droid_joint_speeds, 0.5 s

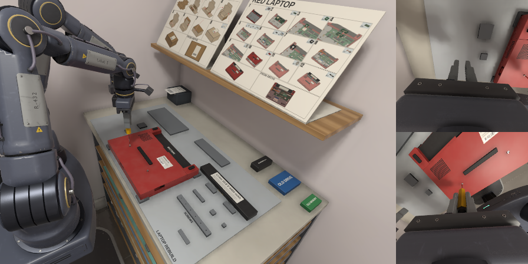R joints -79 49 -49 92 21 66 57, 368 87 153, 1 0 -100, -50 -87 0, 16. L joints -32 27 -57 105 5 52 -22, 420 323 103, 0 0 -100, 0 -100 0, 15. Torso joints 457. Base. Camera 134 -632 620, 53 64 -55, 81 -58 10

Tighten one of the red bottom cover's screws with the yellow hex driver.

[0.34, -0.20, 0.58, -0.01, -0.46, -0.08, -1.86, 1.00, 0.00, 0.00, 0.00, 0.00, 0.00, 0.00, 0.00, 0.86, 0.001, 0.000, 0.000, 0.000]
